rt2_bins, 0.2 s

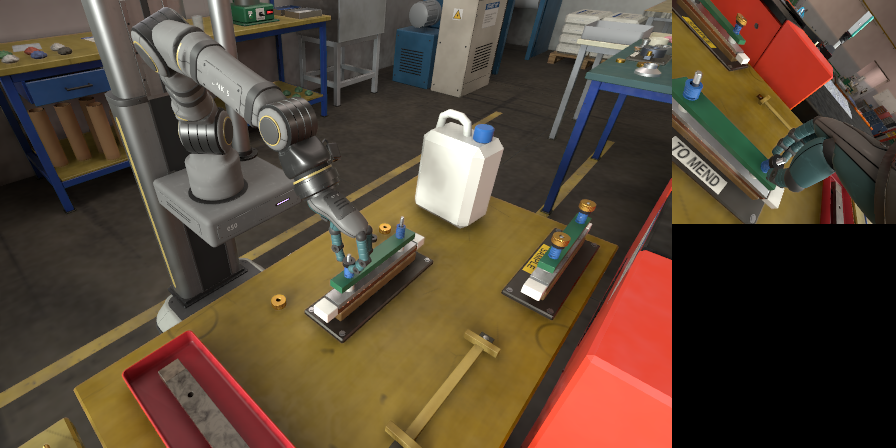R 585 -76 108, 0 0 -100, 100 1 0, 16, tips 11 23 104, 20 52 106, 5 52 105. Base. Camera 876 -404 497, -56 58 -59, 72 70 0

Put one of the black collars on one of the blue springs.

0 128 128 129 128 128 128 184 128 124 128 128 133 128 128 132 128 128 128 128
